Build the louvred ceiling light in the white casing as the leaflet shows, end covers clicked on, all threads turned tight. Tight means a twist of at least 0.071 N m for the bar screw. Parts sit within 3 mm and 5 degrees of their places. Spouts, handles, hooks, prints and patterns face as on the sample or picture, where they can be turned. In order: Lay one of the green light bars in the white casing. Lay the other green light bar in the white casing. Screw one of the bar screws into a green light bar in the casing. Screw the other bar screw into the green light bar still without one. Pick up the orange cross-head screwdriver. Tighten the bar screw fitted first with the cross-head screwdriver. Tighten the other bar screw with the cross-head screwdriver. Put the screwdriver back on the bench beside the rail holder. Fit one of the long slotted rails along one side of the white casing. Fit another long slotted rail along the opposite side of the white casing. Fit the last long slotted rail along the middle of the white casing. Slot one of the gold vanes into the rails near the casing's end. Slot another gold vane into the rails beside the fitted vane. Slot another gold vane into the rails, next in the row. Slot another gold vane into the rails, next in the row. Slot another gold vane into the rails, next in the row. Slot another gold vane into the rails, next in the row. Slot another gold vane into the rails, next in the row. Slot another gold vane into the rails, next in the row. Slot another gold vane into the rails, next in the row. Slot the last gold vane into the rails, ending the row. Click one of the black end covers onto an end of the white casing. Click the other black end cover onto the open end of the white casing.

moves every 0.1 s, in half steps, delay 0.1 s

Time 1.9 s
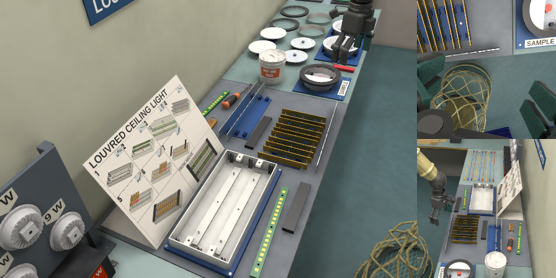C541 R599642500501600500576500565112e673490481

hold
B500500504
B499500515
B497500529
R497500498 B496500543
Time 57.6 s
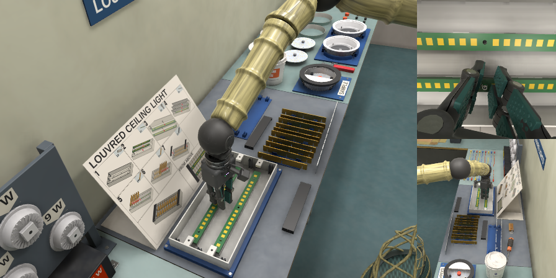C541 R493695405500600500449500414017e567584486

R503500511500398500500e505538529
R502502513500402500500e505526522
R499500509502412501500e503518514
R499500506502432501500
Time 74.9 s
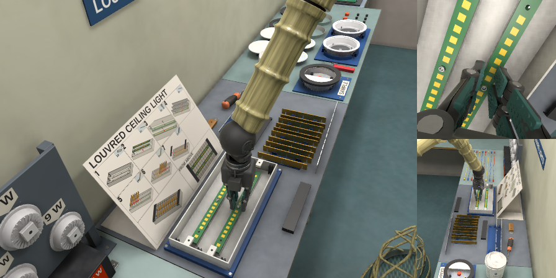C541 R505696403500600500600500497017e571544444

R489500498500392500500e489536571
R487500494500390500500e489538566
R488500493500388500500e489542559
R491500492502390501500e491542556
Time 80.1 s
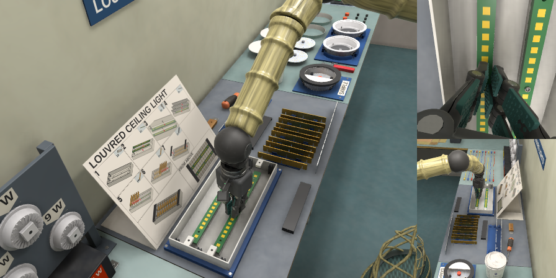C541 R502696397500600500440501580007e566573477

R496502510500608500500e502470478
R498502511500608500500e503466476
R501502510500610500500e504464472
R504502509502610501500e503464469
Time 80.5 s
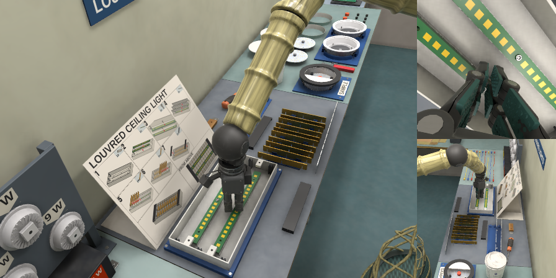C541 R502696400500600500528500596007e567566472

R506502509500610500500
R509502508500612500500
R511502505500614500500e507454450
R512502503500614500500e507458450
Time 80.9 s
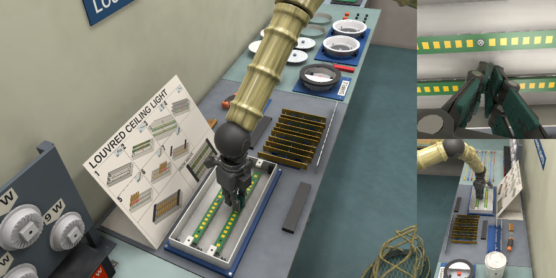C541 R503696403500600500590500543007e568556464

R513502501500614500500e508456441
R514502497500614500500e509458433
R512502496500596500500e508468441
R507502497500566500500
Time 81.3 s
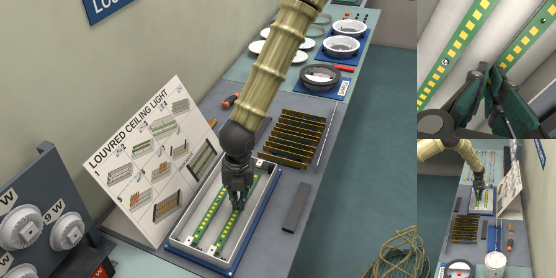C541 R506696403500600500597500475007e570548452

R504502498500540500500
R502502497500522500500
R501502498500510500500
hold
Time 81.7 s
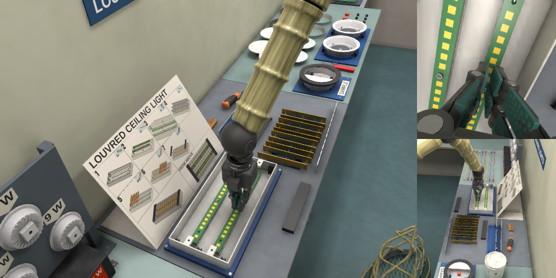C541 R506696402500600500589500455007e571545447

hold
R500502500500498500510
hold
hold
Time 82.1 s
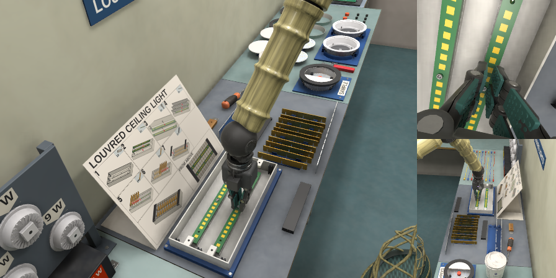C541 R506696402500600500589500455017e571545447

hold
R498504499500492500500
R496500500500464500500
R493500500500432500500e494522548
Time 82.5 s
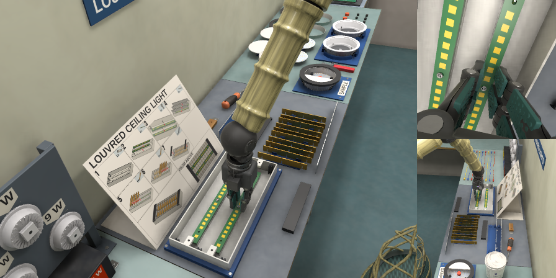C541 R506696402500600500596500472017e570546449

R490498501500406500500
R489498503500394500500e491540567
R488500497500390500500e490546565
R487500494500390500500e491546556
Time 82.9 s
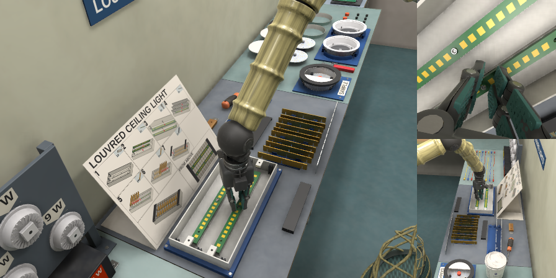C541 R504696402500600500592500539017e568555462

R488500493500388500500e492546547
R492500490500388500500e494544541
R496500488500390500500e495540535
R497500486500390500500e495538530
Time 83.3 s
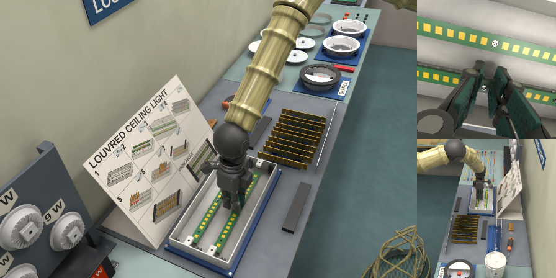C541 R502696400501600500522500598017e567564471

R498502487500390500500e495540527
R500500488500390500500e497534524
R505500489500388500500e498532522
R507500488500390500500e500530523
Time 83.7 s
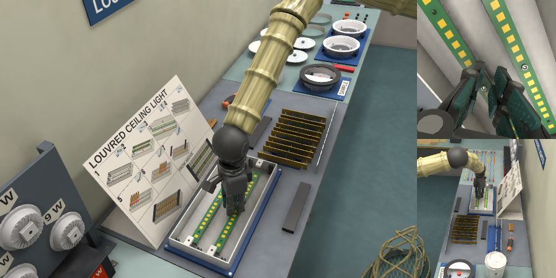C541 R502696397501600500442500581017e566572477

R511500490500392500500e499528521
R511500493500394500500e500524519
R510500495500394500500e502524520
R512500496500394500500e502524520
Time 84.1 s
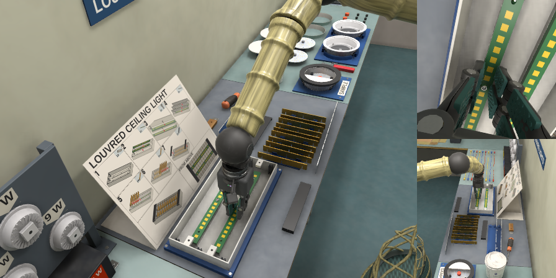C541 R504695396500600500403500525017e566578481

R513502498500394500500e503520521
R512500503500394500500e503520521
R510500506500394500500e505518522
R510500506500396500500e505520522
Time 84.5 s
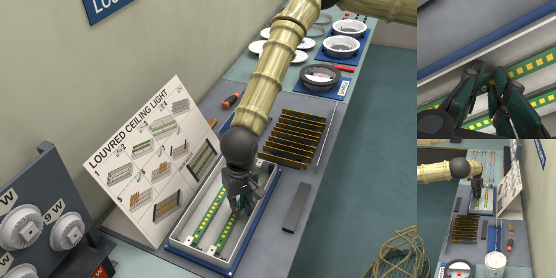C541 R507696397500600500415500447017e567582486

R510500506500396500500e505536529
R506500509500398500500e506530528
R504502512500400500500e507522523
R503500511500400500500e506516518
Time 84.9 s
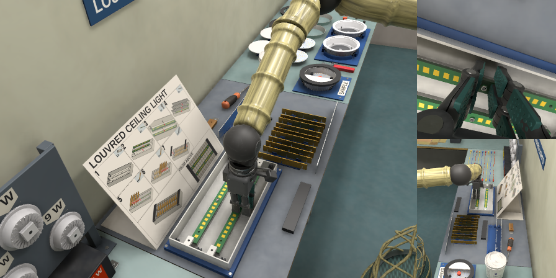C541 R508696399500600500476500403017e568588491

R501500510500402500500e505512515
R499500509500410500500e504510512
R499500506500432500500e504508509
R498500503502464501500
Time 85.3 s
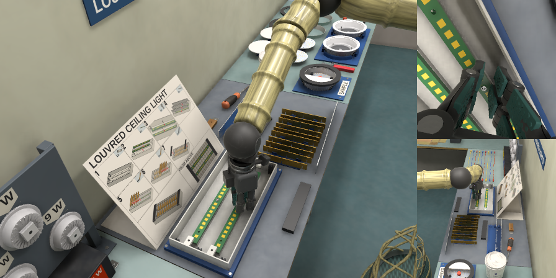C541 R508696401500600500539499408017e569590494

hold
R501498498500500500500
hold
R500500500
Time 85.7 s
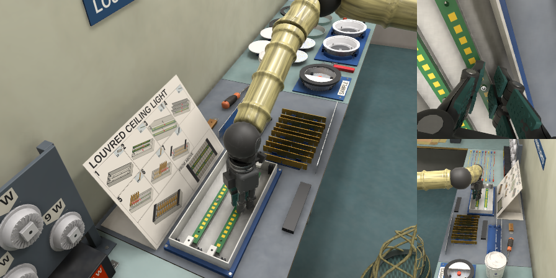C541 R508696401500600500543500410017e569590494

R500502500
R500504500500500500483
hold
R501502498
hold
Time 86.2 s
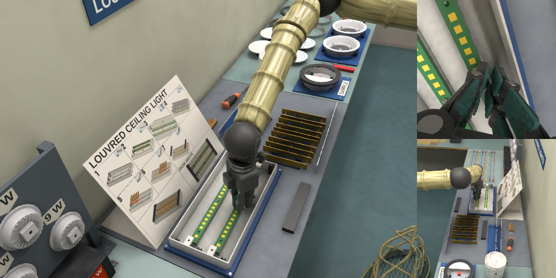C541 R508696401500600500543500410007e569590494

R501502498500510500500
R501502494500536500500e500502500
R502502489500564500500
R500502488498584499500e496490488
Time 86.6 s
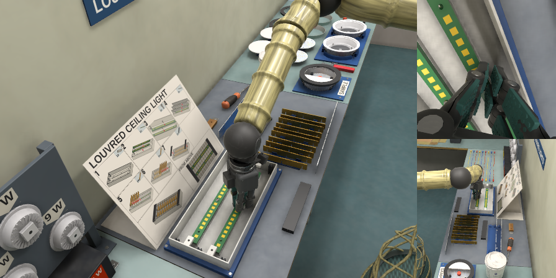C541 R508696400500600500519500402007e569589493

R500502486498596499500e496492488
R497502486500602500500e495490485
R497502486500602500500e494488482
R493500489500604500500e494488482
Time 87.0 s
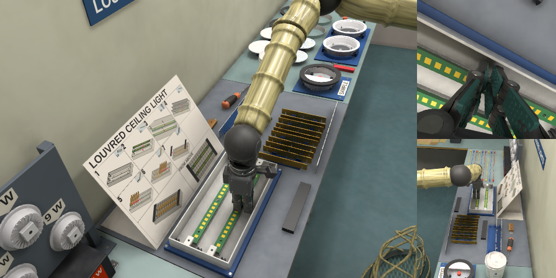C541 R508696398500600500456500410007e568587490

R491500488500604500500e494488482
R489500491499604502500e494488482
R488500493499604502500e496484483
R489500495499604502500e495482481
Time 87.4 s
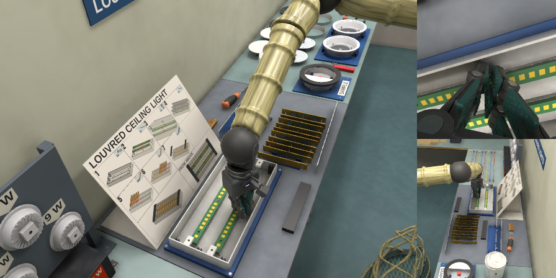C541 R506696396500600500405500468007e566584486

R488500497499606502500e497480482
R488500500500608500500e497480482
R489500503500610500500e499476483
R490500505500610500500e499476483
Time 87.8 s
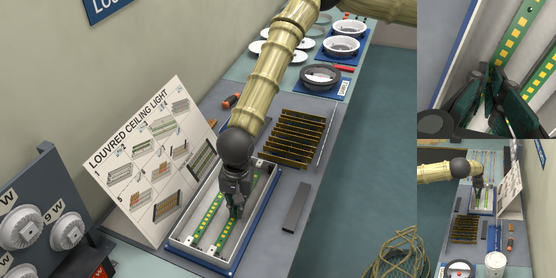C541 R503696396501600500411501545007e566580482

R491500506500610500500e501476487
R493500507500608500500e501474484
R496500510500608500500e502470485
R499500509500610500500e503468483
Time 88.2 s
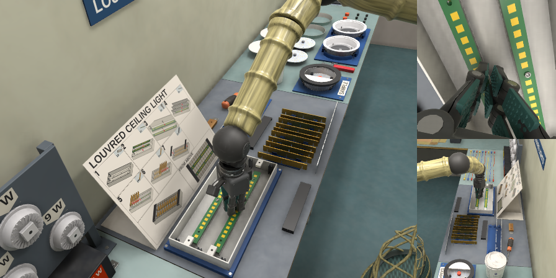C541 R502696398501600500473500596007e566574479

R501500510500610500500e504464482
R504500509500608500500e504464479
R506500509500608500500e505462477
R508500505500610500500e505460473
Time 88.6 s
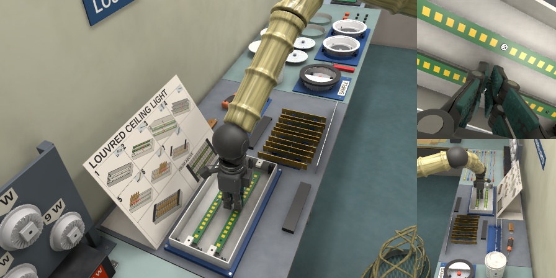C541 R502696401501600500551500586007e567566474

R511500505500610500500e506458468
R512500503500608500500e505456461
R513500498500610500500e507454455
R514500497500612500500e507454448
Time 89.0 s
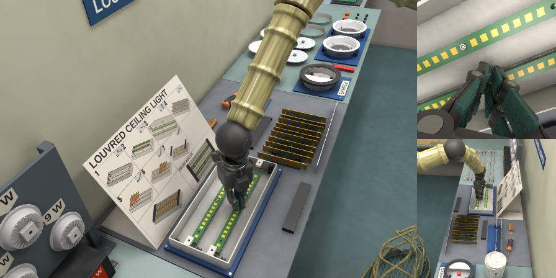C541 R504696403500600500598500521007e568557466

R511500497500592500500e506462452
R508500495500562500500e506472464
R505500496500538500500e503486476
R502500497500522500500
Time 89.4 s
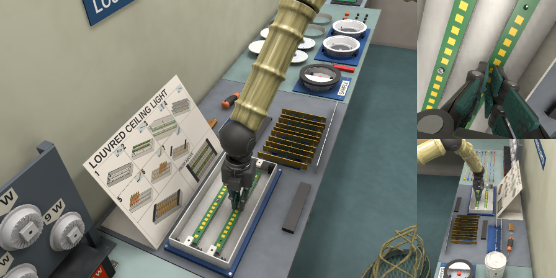C541 R506696403500600500592500462007e569551459

hold
R501500498500502500500
hold
hold
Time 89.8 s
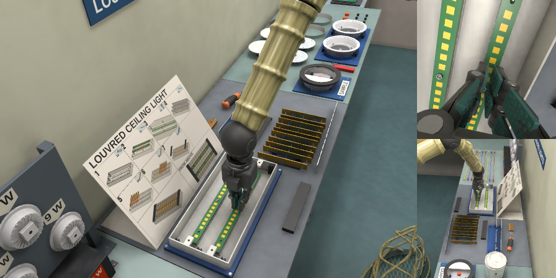C541 R506696402500600500589500455007e569550458

R501500498500498500510
hold
hold
R500502500
